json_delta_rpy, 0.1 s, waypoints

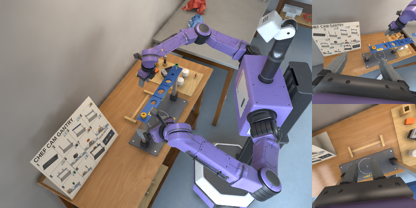R 628 -89 225, 18 -10 -98, -52 -85 -1, 38. L 550 315 407, 51 -57 -64, -75 -67 0, 94. Camera 488 899 1269, 5 -63 -78, -100 -9 1

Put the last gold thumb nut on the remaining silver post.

{"right": {"position": {"x": -1.5, "y": -91.3, "z": -37.6}, "rotation": {"roll": 3.0, "pitch": 5.8, "yaw": -36.5}}, "left": {"position": {"x": 0.5, "y": -0.1, "z": 0.1}, "rotation": {"roll": 0.2, "pitch": 0.1, "yaw": -0.5}}}
